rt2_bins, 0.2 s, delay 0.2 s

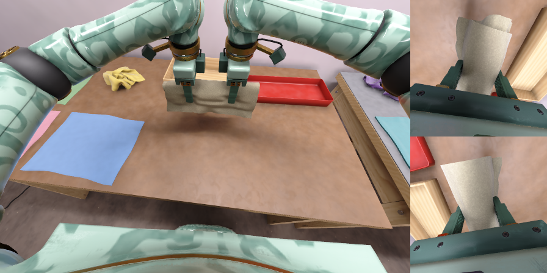R 531 -54 176, 8 -1 -100, -100 3 -8, 53. L 532 71 174, 10 -1 -99, 99 -2 10, 58. Base. Camera 169 6 481, 54 3 -84, 6 -100 0

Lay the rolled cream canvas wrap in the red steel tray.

0 128 128 128 128 128 128 138 128 128 128 128 128 128 127 129 102 128
